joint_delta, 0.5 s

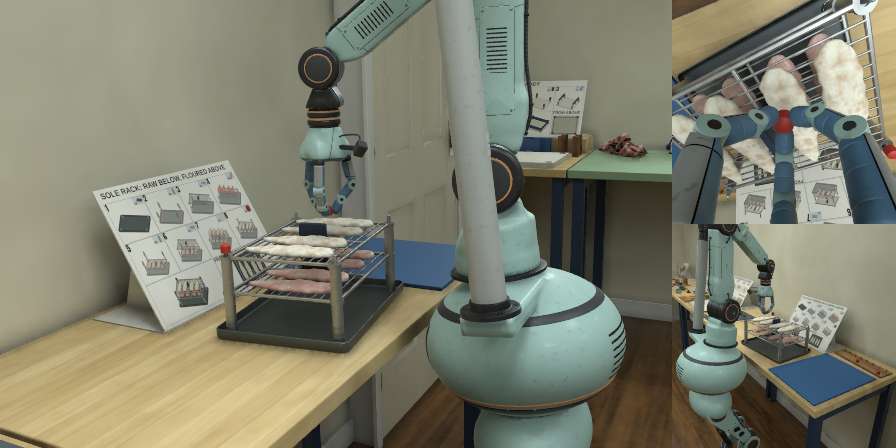R joints -18 -14 135 -3 52 -23, 253 79 226, 1 0 -100, 73 68 0, 11, tips 0 -14 145, 11 7 145, -11 7 145. Torso joints 286. Base. Camera -391 1195 495, 48 -85 -23, -88 -48 -4

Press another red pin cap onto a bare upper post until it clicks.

R258516539473462760512t500526483i469481474m530480474 B500500500
